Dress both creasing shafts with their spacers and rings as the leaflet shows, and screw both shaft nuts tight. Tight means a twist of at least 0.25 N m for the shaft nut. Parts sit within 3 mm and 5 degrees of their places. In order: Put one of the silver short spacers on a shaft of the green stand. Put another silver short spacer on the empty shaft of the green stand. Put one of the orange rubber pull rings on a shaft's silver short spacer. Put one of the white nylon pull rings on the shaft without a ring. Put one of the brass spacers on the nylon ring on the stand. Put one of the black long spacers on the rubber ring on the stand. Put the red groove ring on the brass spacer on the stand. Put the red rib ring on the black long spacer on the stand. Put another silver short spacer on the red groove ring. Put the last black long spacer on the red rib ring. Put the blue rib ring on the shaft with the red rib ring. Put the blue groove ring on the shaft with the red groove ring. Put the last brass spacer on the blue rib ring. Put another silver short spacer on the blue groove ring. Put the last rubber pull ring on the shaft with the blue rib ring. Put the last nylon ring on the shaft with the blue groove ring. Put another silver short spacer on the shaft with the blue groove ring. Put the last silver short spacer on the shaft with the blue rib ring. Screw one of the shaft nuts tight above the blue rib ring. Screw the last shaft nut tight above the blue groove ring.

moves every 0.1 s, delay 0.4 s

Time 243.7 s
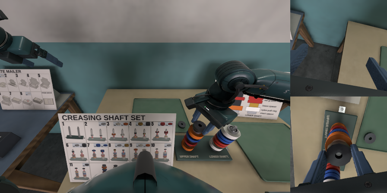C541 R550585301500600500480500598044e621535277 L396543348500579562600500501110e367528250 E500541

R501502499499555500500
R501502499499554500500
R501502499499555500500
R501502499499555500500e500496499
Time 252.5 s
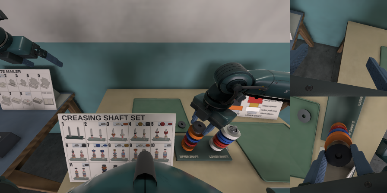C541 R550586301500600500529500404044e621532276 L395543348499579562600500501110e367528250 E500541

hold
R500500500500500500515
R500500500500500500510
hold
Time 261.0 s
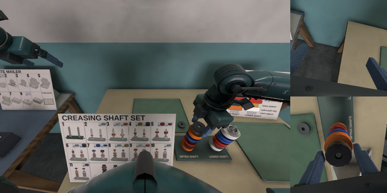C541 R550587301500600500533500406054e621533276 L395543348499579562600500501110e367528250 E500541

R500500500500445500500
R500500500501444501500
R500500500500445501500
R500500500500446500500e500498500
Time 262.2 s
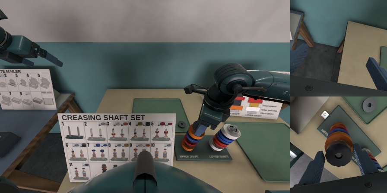C541 R550586301500600500533500594054e621535277 L395542348499579562600500501110e367528251 E500541

R500500500500445500500e499500501
R500500500500445500500
R500500500500445500500
R500500500500445500500
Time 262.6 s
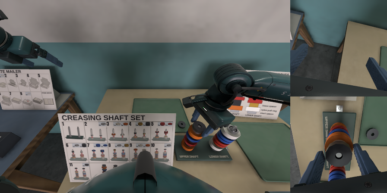C541 R550586301500600500454500589054e621536277 L396543348499579562600500501110e367528250 E500541

R500500500500445500500e500498500
R500500500500445500500
R500500500500446500500
R500500500500446500500
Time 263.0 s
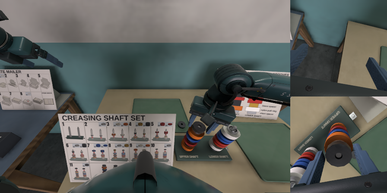C541 R550587301500600500404500526054e621537277 L395543348499579561600500501110e367528250 E500541

R500500500500445500500
R500500500500458500500
R500500500500479500500
hold
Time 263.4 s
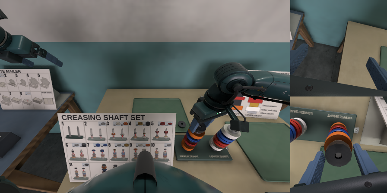C541 R550586301500600500415500447054e621537277 L395542348499579562600500501110e367528251 E500541

hold
R500500500500501500480
hold
hold
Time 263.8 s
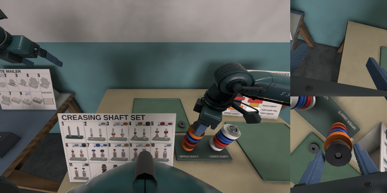C541 R550586301500600500451500413054e621537277 L396542348499579562600500501110e367527251 E500541

hold
hold
hold
R500500500500512500500e501496499
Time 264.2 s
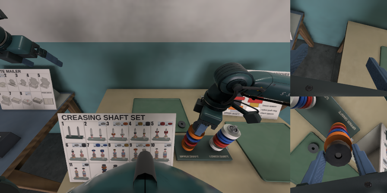C541 R550586301500600500450500413044e621537277 L395542348499579562600500501110e367528251 E500541

R500500500500534500500
R500500500500549500500
R500500500500554500500
R500500500500555500500e501498499
R500500500500556500500
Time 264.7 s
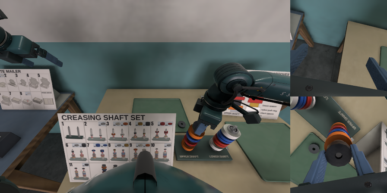C541 R550586301500600500439500421044e621537277 L395543348499579562600500501110e367528250 E500541

R500500500500555500500
R500500500500554500500e500496499
R500500500500555500500
R500500500500555500500
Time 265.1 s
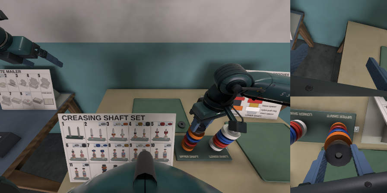C541 R550587301500600500400500490044e621537277 L395543348499579562600500501110e367528250 E500541

R500500500500554500500
R500500500500554500500
R500500500499555500500e500497500
R500500500499556500500
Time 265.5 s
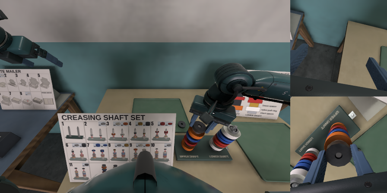C541 R550586301500600500425500566044e621535277 L395542348499579562600500501110e367527251 E500541

R500500500499555500500
R500500500499554500500
R500500500499555500500e500497500
R500500500499555500500
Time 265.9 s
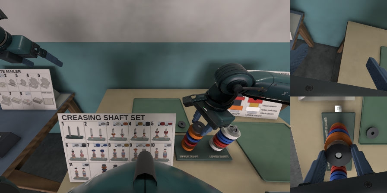C541 R550587301500600500498500600044e621535277 L396543348499579562600500501110e367528250 E500541

R500500500499555500500
R500500500499555500500
R500500500499555500500e501495499
R500500500499555500500
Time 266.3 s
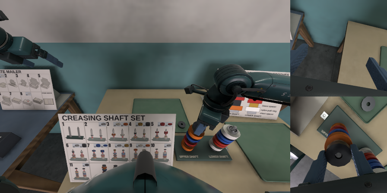C541 R550587301500600501571499570044e621535277 L395543348499579562600500501110e367528250 E500541

R500500500499555500500
R500500500500555500500
R500500500500555500500
R500500500500555500500e501497499
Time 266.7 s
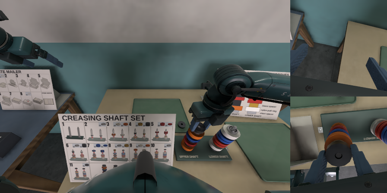C541 R550587301500600500600500495044e621533277 L395543348499579562600500501110e367528250 E500541

R500500500500555500500
R500500500500555500500
R500500500500542500500
R500500500500521500500
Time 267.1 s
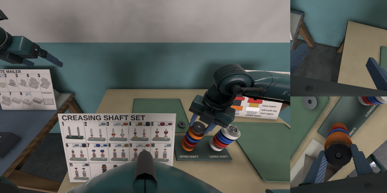C541 R550587301500600500564500424044e621533277 L395543348499579562600500501110e367528250 E500541

hold
hold
R500500500500500500515
R500500500500500500510
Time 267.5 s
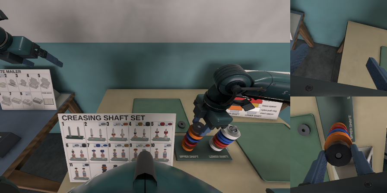C541 R550587301500600500502500400044e621533277 L396543348499579562600500501110e367528250 E500541

hold
hold
R500500500500496500500
R500500500500478500500
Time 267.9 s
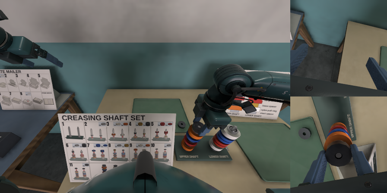C541 R550587301500600500500500400049e621533277 L395543348499579562600500501110e367528250 E500541

R500500500500459500500e500500500
R500500500500450500500
R500500500500448501500
R500500500500448501500e500500499
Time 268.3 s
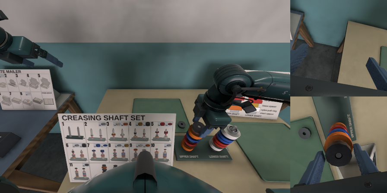C541 R550587301500600500507500400054e621533277 L395543348499579562600500501110e367528250 E500541

R500500500500448500500
R500500500500447500500
R500500500500447500500
R500500500500448500500e501501500
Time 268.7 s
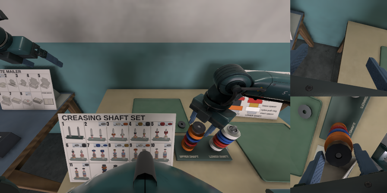C541 R550587301500600500572500431054e621533276 L395543348499579562600500501110e367528250 E500541

R500500500501447500500
R500500500500448500500
R500500500500448500500e500499500
R500500500500447501500
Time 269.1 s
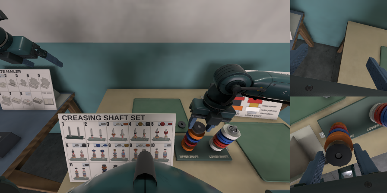C541 R550587301500600500600500502054e621534277 L395543348499579562600500501110e367528250 E500541

R500500499500448501500
R500500500500448500500
R500500500500448500500
R500500500500448500500e500499500
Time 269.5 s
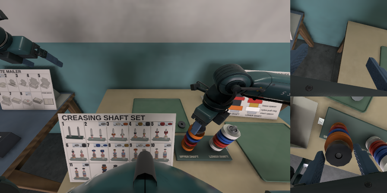C541 R550587301500600500569500573054e621534277 L396543348499579562600500501110e367528250 E500541

R500501500500448500500
R500500500500447500500
R500500500500447500500
R500500500500448501500
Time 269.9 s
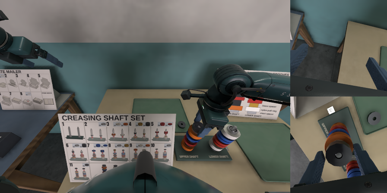C541 R550587301500600500498500600054e621535277 L395543348499579561600500501110e367528250 E500541

R500500500500448501500e500499499
R500500500500448500500
R500500500500452500500
R500500500500469500500
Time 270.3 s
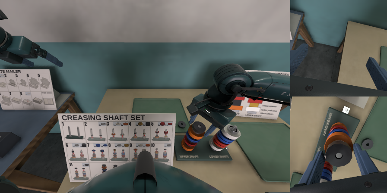C541 R550587301500600500427500569054e621536277 L395543348499579562600500501110e367528250 E500541

hold
R500500500500498500500
R500500500500500500480
hold
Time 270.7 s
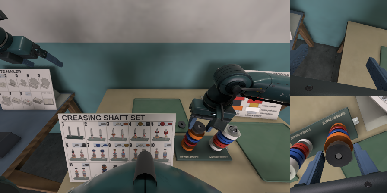C541 R550587301500600500400500504054e621537277 L396543348499579562600500501110e367528250 E500541

hold
hold
R500500500500503500500
R500500500500521500500
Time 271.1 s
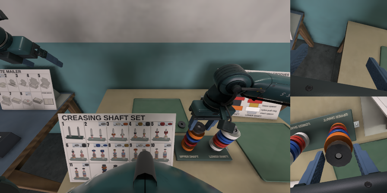C541 R550587301500600500400500500047e621537277 L395543348499579562600500501110e367528250 E500541

R500500500500540500500
R500500500500549500500e500495499
R500500500500550500500
R500500500500550500500
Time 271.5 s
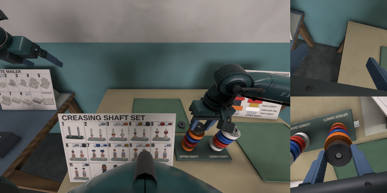C541 R550587301500600500400500505044e621537277 L395543348499579562600500501110e367528250 E500541

R500500500500550500500
R500500500500551500500
R500500500500551500500
R501500500499550500500e499497500
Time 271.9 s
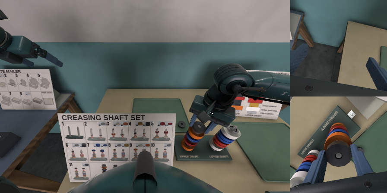C541 R550586301500600500428500570044e621535277 L395542348499579562600500501110e367528251 E500541

R501500500499550500500
R501500500499551500500
R501500499499551500500
R500500499499551500500e500497500
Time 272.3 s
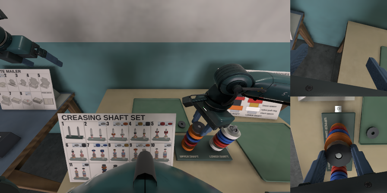C541 R550587301500600500496500600044e621535277 L396542348499579562600500501110e367527250 E500541

R500500499499550500500
R500500499499550500500
R500500499499551500500
R500500499499551500500e500497500
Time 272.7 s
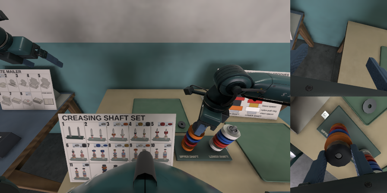C541 R550587301500600501566499575044e622535276 L396543348500579561600500501110e367528250 E500541

R500500499499551500500
R500500499499551501500
R500500499499547501500
R500500499499530501500
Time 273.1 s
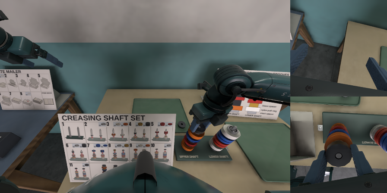C541 R550587301500600501599500510044e621534277 L395543348499579561600500501110e367528250 E500541

hold
R500500499500503500500
R500500499500502500500
hold
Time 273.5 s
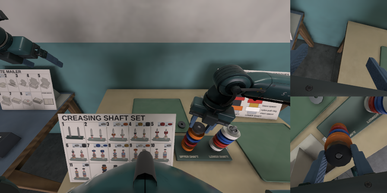C541 R550587301500600500583500445044e621534277 L395543348499579561600500501110e367528250 E500541

R500500499500501500514
hold
R500500500
hold
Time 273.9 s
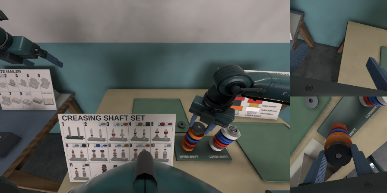C541 R550587301500600500581500441044e621534276 L395543348499579561600500501110e367528250 E500541

R500498501
R500485501e500491499
R502473503500501500500e500487498
R510476517500502500500e502491496
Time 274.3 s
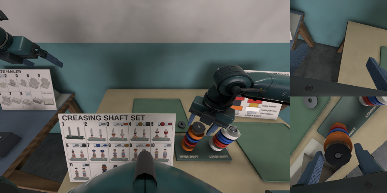C541 R550587301500600500581500441058e621534277 L395543348499579562600500501110e367528250 E500541

R518489531500502500500
R519509538
R514525538500498500500
R508535536500494500500
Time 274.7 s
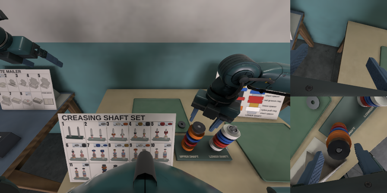C541 R552579305500600500580500440058e622530276 L396543348500579562600500501110e367528251 E500541

R503538534501490499500
R500539534501486499500
R497539534501484500500
R495539532501485500500e484512520
